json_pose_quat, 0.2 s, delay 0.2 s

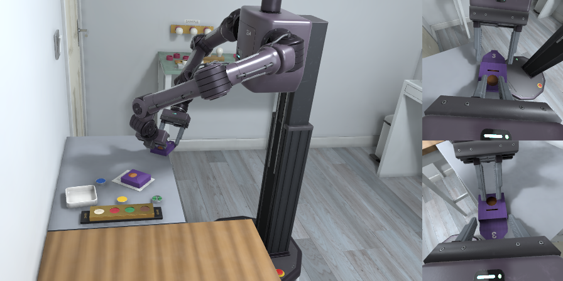R 396 -51 27, 42 57 -71, 81 -59 0, 70. L 436 3 34, -42 -57 -71, -81 59 0, 24. Base. Camera 708 1441 778, -28 -85 -44, -96 27 8
{"right": {"position": [0.396, -0.051, 0.027], "rotation": [0.173, -0.823, -0.419, -0.341], "gripper": 0.070}, "left": {"position": [0.436, 0.003, 0.034], "rotation": [0.342, 0.420, -0.822, 0.174], "gripper": 0.024}, "base": [0.000, 0.000, 0.000]}

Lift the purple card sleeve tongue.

{"right": {"position": [0.360, -0.100, 0.015], "rotation": [0.173, -0.824, -0.417, -0.341], "gripper": 0.030}, "left": {"position": [0.435, 0.002, 0.031], "rotation": [0.341, 0.421, -0.823, 0.172]}}
